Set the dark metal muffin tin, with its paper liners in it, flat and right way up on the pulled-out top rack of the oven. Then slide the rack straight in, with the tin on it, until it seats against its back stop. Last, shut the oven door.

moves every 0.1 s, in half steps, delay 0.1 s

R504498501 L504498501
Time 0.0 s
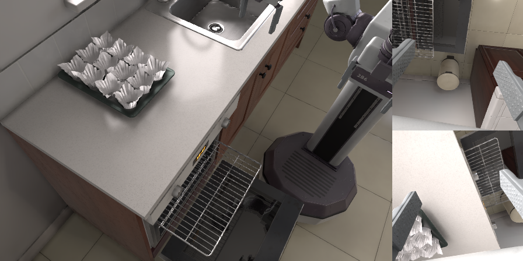C556 R556663462500600500576500435104e598594509 L610648376500600500576500435104e681588399

R502498498
R495498493496498501500
R485498485489498502500
R472500474483496503500e464526515
R460500466477496504500e451538521
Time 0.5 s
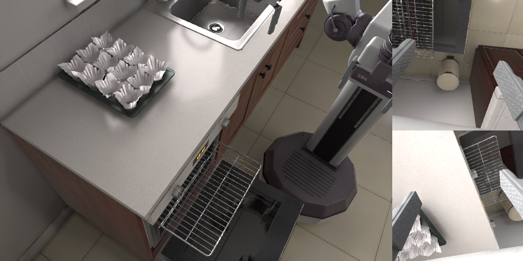C556 R554663461500600497577498436104e597595509 L610648376500600500576500435104e681588399

R445500457469496504500e440550527 L502500500
R434498452463498503500e435560530
R424496452456500504500e430574535
R413494455451506503500e427588539
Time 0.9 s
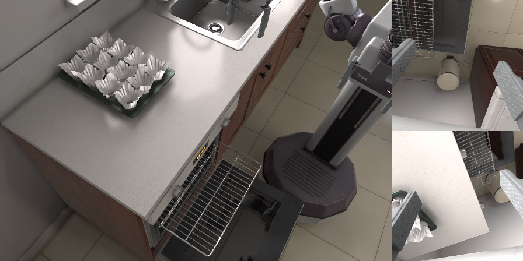C556 R544663453498598478578488439104e586604514 L610648376500600500576500435104e681588399

R403494463447512502500e427602541
R394498477445518501500e431614540
R387506494445524499500e439624539
R383518514446530496500e448630537
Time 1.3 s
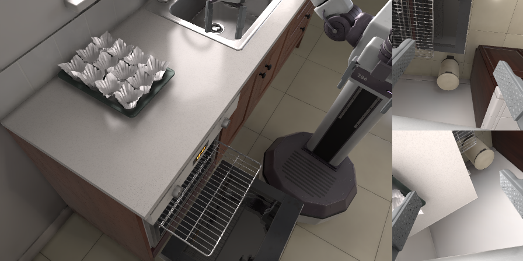C556 R525662446495584447574467442104e573622522 L610648376500600500576500435104e681588399

R382532532449534492500e457634532
R385548549451538488500e468636528
R392564564456542485500e479636524
R402580575460542484500
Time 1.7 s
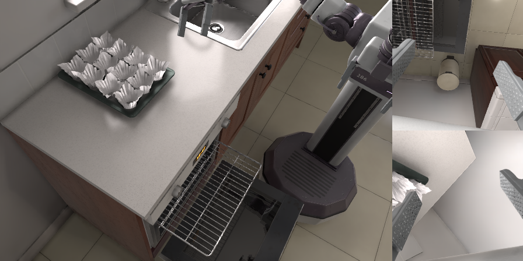C556 R501668451485562423559443443104e564648528 L610648376500600500576500435104e681588399

R417592580467542481500
R434596577473538481500
R451596572477534481500
R465586563483530484500
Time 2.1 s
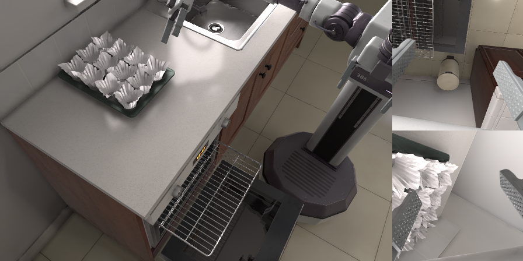C556 R484686466469545416535423446104e563671532 L610648376500600500576500435104e681588399

R478574551487524485500
R489550535492516490500
R496528520495510495500
hold
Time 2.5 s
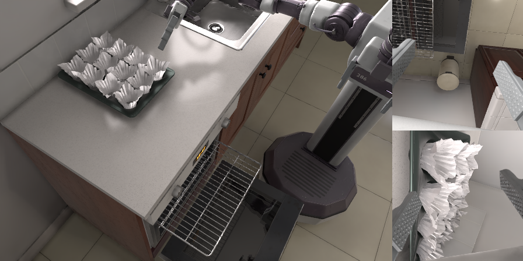C556 R478701476460540418518415450104e565684533 L610648376500600500576500435104e681588399

hold
hold
hold
hold
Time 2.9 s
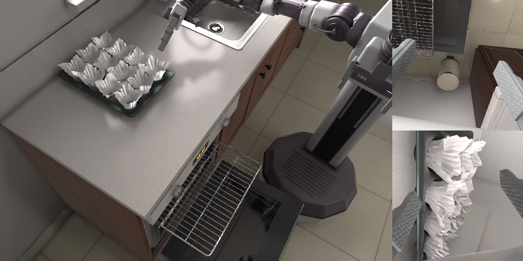C556 R477703477459540418516415450104e566685533 L610648376500600500576500435104e681588399

hold
R506496501
R508494500
R510494500
R508496500
hold
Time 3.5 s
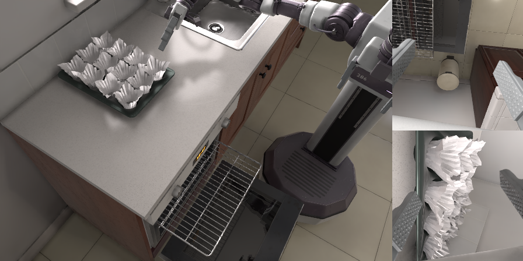C556 R478702477459540418517415450104e566686533 L610648376500600500576500435104e681588399

hold
hold
R497496504498504498460e503488507
R490494510496508497460e500486508
R478494520495516495460e503492507
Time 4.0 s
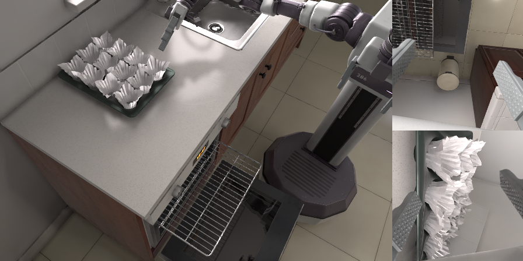C556 R477702477458540418515415450103e566686533 L610648376500600500576500435104e681588399

R468496530491522492460e504498503
R460506537490530488460
R455516540488534488460
R454536536488536488460
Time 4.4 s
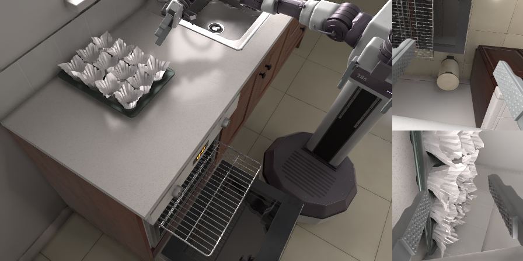C556 R471702483450539423504412453070e567685534 L610648376500600500576500435104e681588399

R456552526488534488467
R460564515488530488500
R466566506490526490500
R478554500493520495500
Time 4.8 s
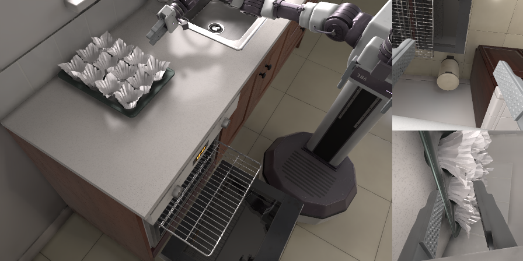C556 R462712488437538432486409462034e568692533 L610648376500600500576500435104e681588399

R489536496496514497500
R496516497
hold
hold
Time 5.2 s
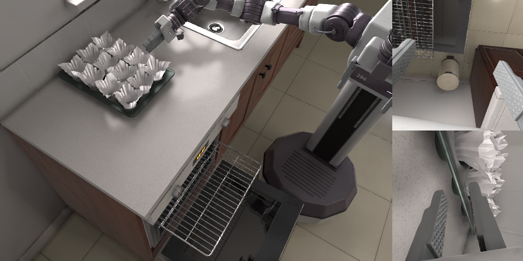C556 R458720488431538438480408467028e568699530 L610648376500600500576500435104e681588399

hold
R498502491
R489506484
R477510473
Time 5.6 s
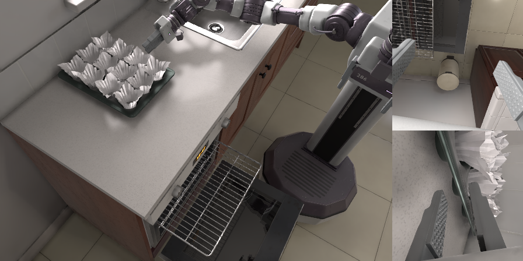C556 R457721487431538438480408466028e568699530 L610648376500600500576500435104e681588399

R470512468
R468512465
R471510470
R475506473
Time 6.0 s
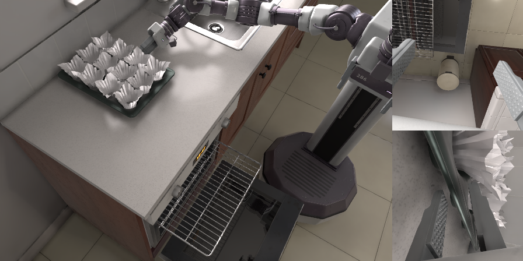C556 R450724481431538438480408466028e563696524 L610649376500600500576500435104e681588399

R482502478498502500500
R489496486495502503500
R498490491491500504472
R501482494486500509500
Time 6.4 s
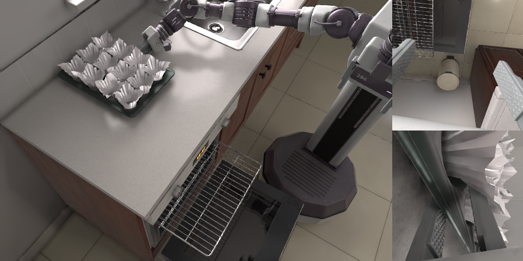C556 R446725477431536438480407468028e558693517 L610648376500600500576500435104e681588399

R502472492481500513500
R502468492477500516500
R502466492477500516500
R503464494477500514500
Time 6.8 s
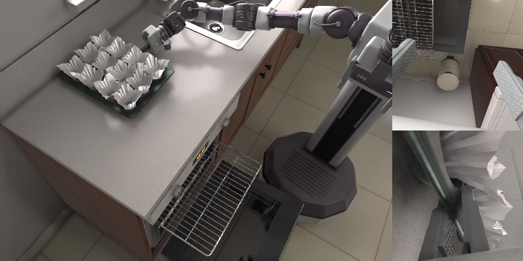C556 R445720476428521433488402481010e559697517 L610648376500600500576500435104e681588399

R503458494479500514500
R505448497479500514500
R504436499479500514500
R506436499481500513500
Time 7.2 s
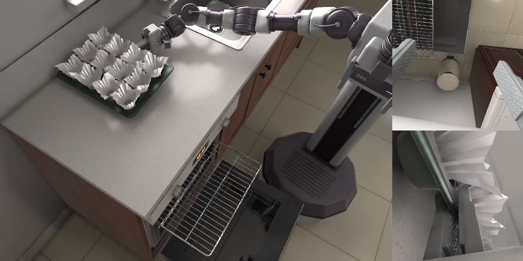C556 R444713475427505432497400496006e560700515 L610649376500600500576500435104e681588399

R508448500486500509500
R510468500
R508482500493500507500
R506490499493502505500
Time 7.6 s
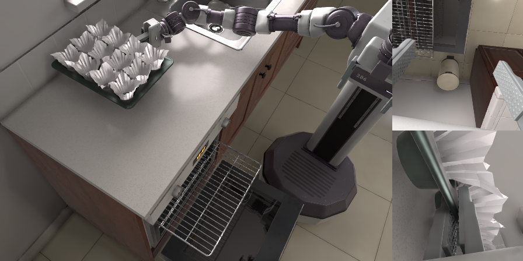C556 R444706475427497431501400502006e560701515 L610648376500600500576500435104e681588399

R506492499
R508492500495500503500
hold
hold
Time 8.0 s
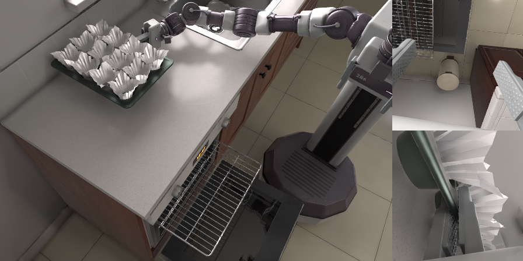C556 R444706475427496432502400504006e560702515 L610648376500600500576500435104e681588399

R506492499495500503500
hold
hold
hold
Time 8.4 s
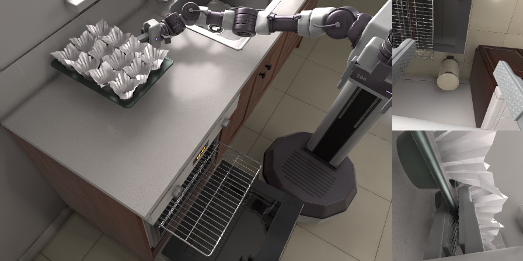C556 R444706475427495432502400504006e560701515 L610648376500600500576500435104e681588399

R508490500
hold
R511488498
R513488498
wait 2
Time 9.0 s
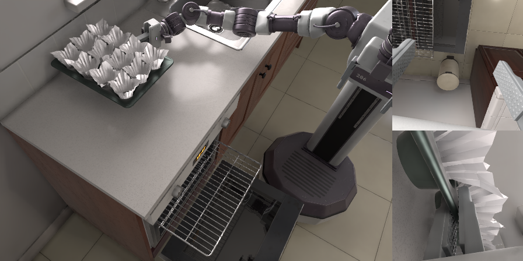C556 R445705475427496432502400504006e560702515 L610648376500600500576500435104e681588399

hold
R504490489
R503490474
R504492450495500503500
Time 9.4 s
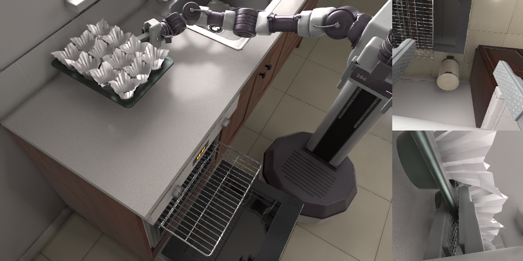C556 R445705474427496432502400504006e560702515 L610648376500600500576500435104e681588399

R502494429
R500492404
R499492390
R499492380
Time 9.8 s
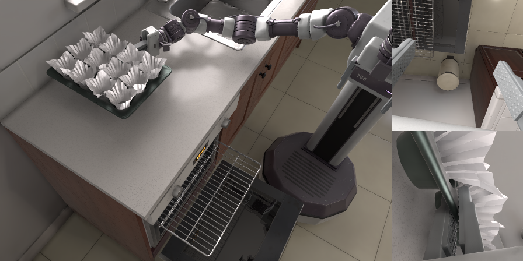C556 R443705462427495432502400504006e560707509 L610648376500600500576500435104e681588399

R499492378
R499490378
R502490376e484496426
R506490377e486494424
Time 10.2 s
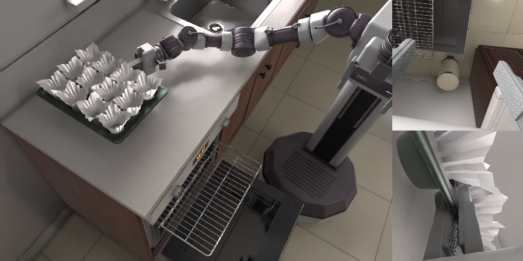C556 R441706438427495432502400504006e557710494 L610649376500600500576500435104e681588399

R510490378e487492418
R512488378495498503500e491490411
R514486378e493486411
R520486378e497484410
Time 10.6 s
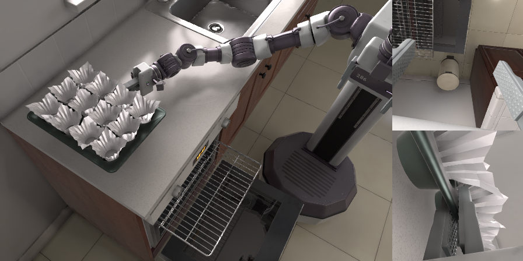C556 R441705414427495432503400504006e555710480 L610649376500600500576500435104e681587399

R526484379e501484413
R534482380e507486414
R541482382495498503500
R553480386
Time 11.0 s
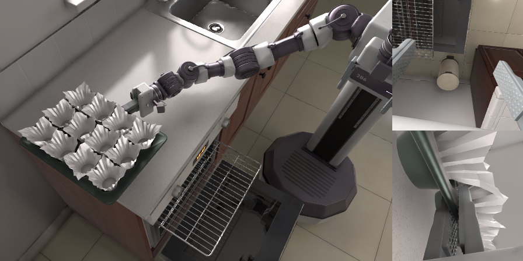C556 R444704390426495432503400504006e556708464 L610649376500600500576500435104e681587399

R562480394
R574480404
R584480415
R596482425
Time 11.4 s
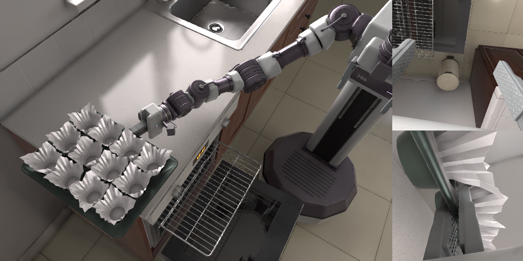C556 R454702368426495432503400504006e561711451 L610649376500600500576500435104e681587399

R606482439
R615486453495498505500e551560490
R619488466e553560498
R622492479493496505500
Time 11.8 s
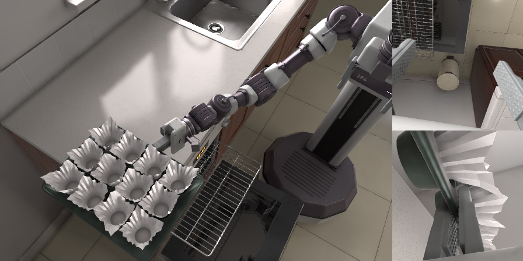C556 R474700356426495433502400504006e572723446 L610648376500600500576500435104e681587400

R624496490
R624500500
R625504506
R622508514
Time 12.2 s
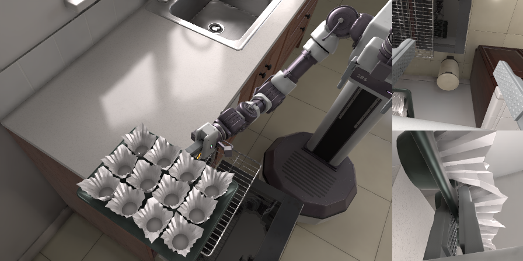C556 R498701353427494432503400505006e584736447 L610648376500600500576500435104e681587400

R623514518e571552522
R620518523e572548526
R619522525e578546528
R617526529e588542529
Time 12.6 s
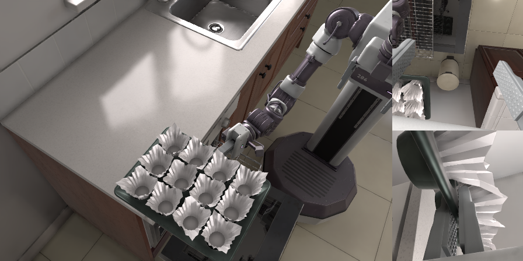C556 R521704357427494432503400505006e599746452 L610648376500600500576500435104e681588400

R616532531e593540533
R613538536e598534540
R609544538e599530548
R603552538e595522557
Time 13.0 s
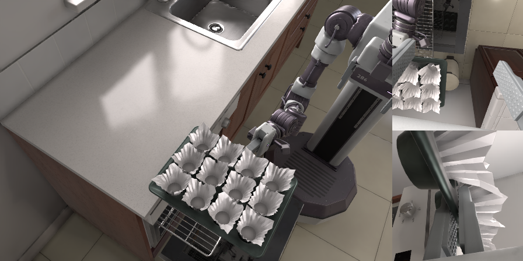C556 R543712363427494432503400506006e618755458 L610649376500600500576500435104e681588400

R600560540e591516569
R590570542e579510577
R581576542e567504582
R567588544e553500584
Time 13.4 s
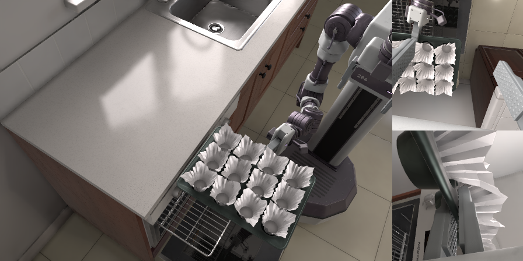C556 R561723371427493432503400506006e636758471 L610648376500600500576500435104e681588399

R553592541e538496577
R538588534e522494563
R525572527e512494545
R514552521497500504500e504496529
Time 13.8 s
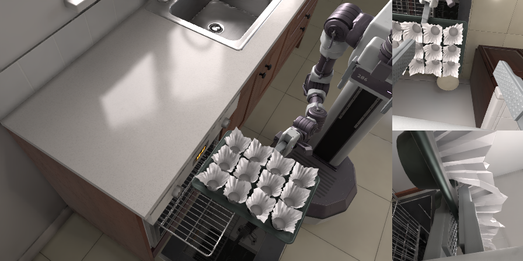C556 R572741379427493432504400506006e645758486 L610648376500600500576500435104e681588399

R508534514e501498516
R505514507e498498508
Re498500502
hold
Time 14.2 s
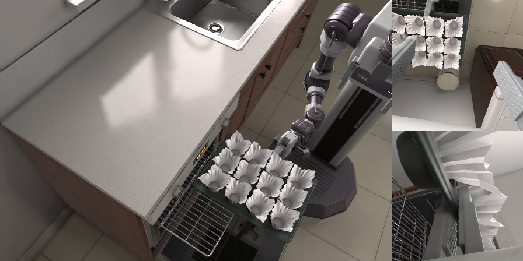C556 R573750382427493432504400506006e646757490 L610648376500600500576500435104e681588399

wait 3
R498494502
R496496501
hold
hold
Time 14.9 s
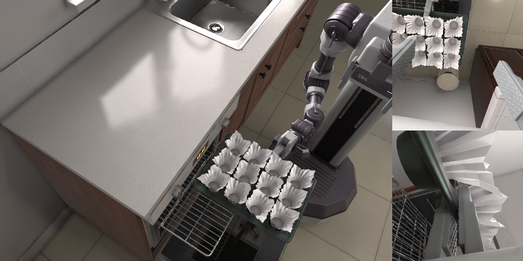C556 R573750382427493432504400506006e646757490 L610648376500600500576500435104e681588399

hold
R502494502
R502502502e498508500 L504506503e498510498
R502514502e498522498 L504520503e498522498
R502530500e498538498 L504534501e496538497
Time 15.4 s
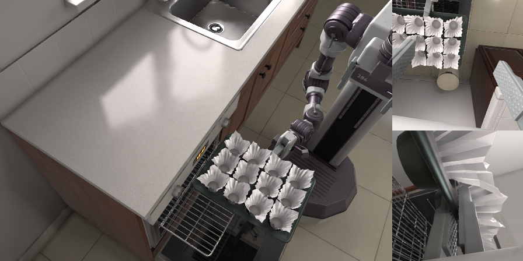C556 R573751382427493432504400506006e646757490 L610649376500600500576500435104e681588399

R502542500e496546497 L504546501e496546497
R502552500e496548499 L504556501e497548493
R502550500e496546499 L504556501e499548494
R502544500e498546498 L504550501e499548496
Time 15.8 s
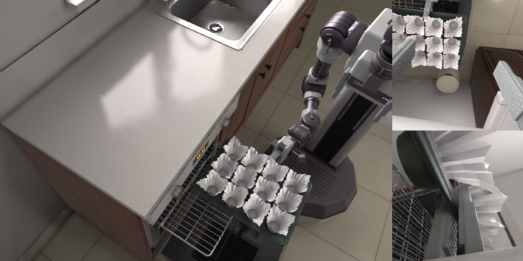C556 R573761382427493432504400506006e646765491 L610659376500600500576500435104e681596399

R502538500e498546498 L502542500e498546500
R502538500e498546498 L504542503e496546499
R502538500e498546498 L504542503e496548499
R502538500e498546498 L504544503e496548497
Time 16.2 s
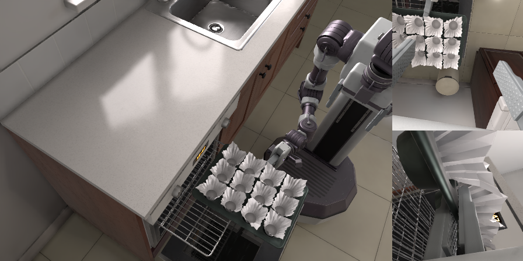C556 R573771382427493432504400506006e646774490 L610669376500600500576500435104e681605399

R502536500e498546500 L502542500e496546499
R502536500e498546500 L504542501e496546499
R502536500e498546500 L504540501e498546500
R502538502e498546500 L504542503e498546500
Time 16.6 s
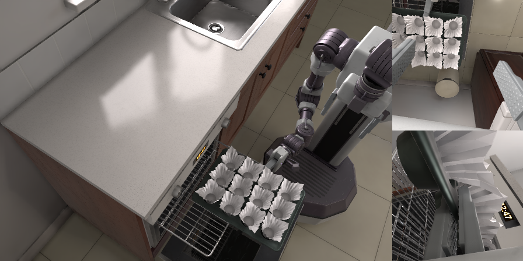C556 R573779382427493431504400506006e646783490 L610677376500600500576500435104e681614399

R502540502e498546500 L502542500e496548499
R502536500e498546500 L502540500e496548499
R502526500e496546497 L502532500e495546503
R502512500e496532497 L504518503e497532504
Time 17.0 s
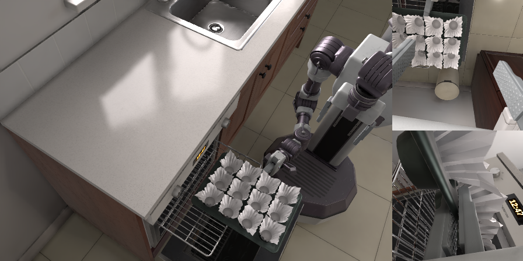C556 R573788382427493432504400506006e646792491 L610686376500600500576500435104e681623399

hold
hold
hold
hold
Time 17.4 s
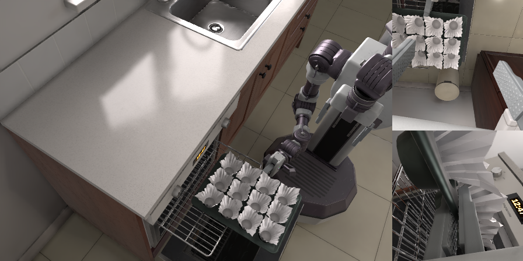C556 R573789382427493432504400506006e646796490 L610687376500600500576500435104e681627400

R489504506
R475512513
R452526527
R434536536
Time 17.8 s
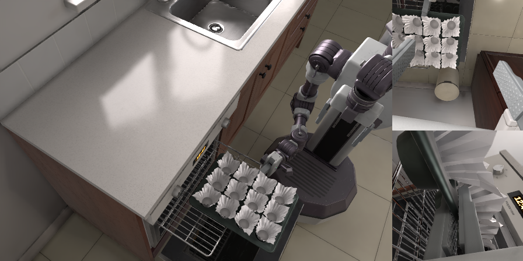C556 R569791384428493431504400506006e644796491 L610687376500600500576500435104e681627400

R413534548
R406526553
R403510560
R402502562
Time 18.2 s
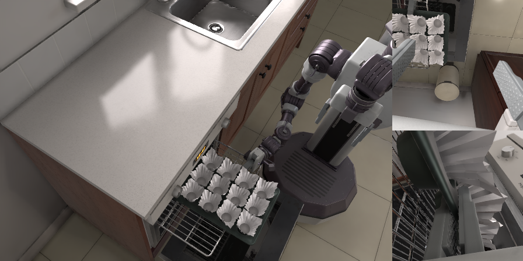C556 R553798393428493431504400506006e633795498 L610687376500600500576500435104e681627400

R398494564e427480541
R400494562
R412496556500502502500
R430502547502502500500
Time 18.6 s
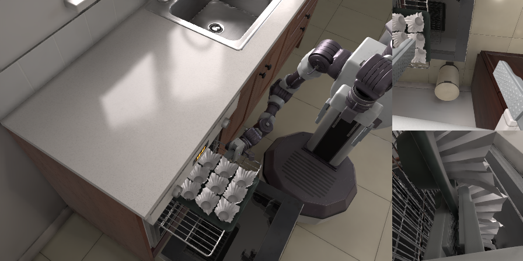C556 R533799405428493431504400506006e619792506 L610687376500600500576500435104e681627399

R457506530505502497500
R479512516507502495500
R497516506512500492500
R503522505521500488521
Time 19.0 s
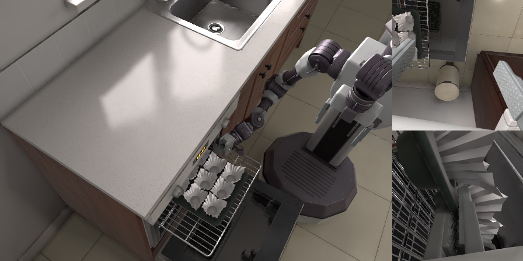C556 R525802410427501432499400499006e612789510 L610687376500600500576500435104e681627399

R505524505525500485500
R507532507530500483500
R509532508530498481500
R509528508530500481500
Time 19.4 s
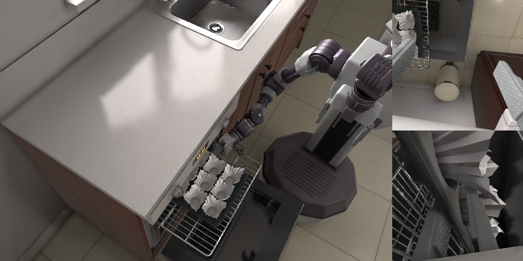C556 R525807412428522434488403481025e609786513 L610687376500600500576500435104e681627399

R507520507523500486500
R505512505516500491500
hold
hold
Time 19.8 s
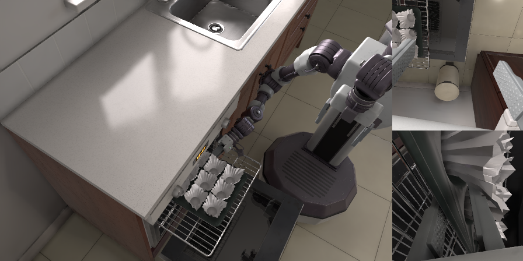C556 R526811413431537438480408467027e605784515 L610687376500600500576500435104e681627399

R502500500
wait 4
R502500500
hold
R502500498
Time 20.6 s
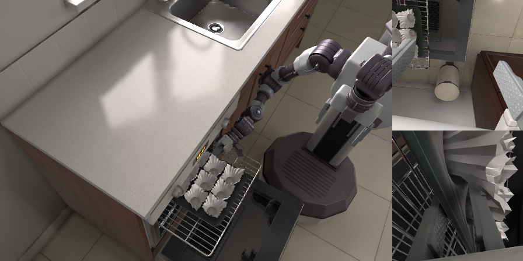C556 R526812413431537438480408467027e605784515 L610687376500600500576500435104e681627399

hold
hold
R511496508
R521492516e504492521
R535486527e515488536
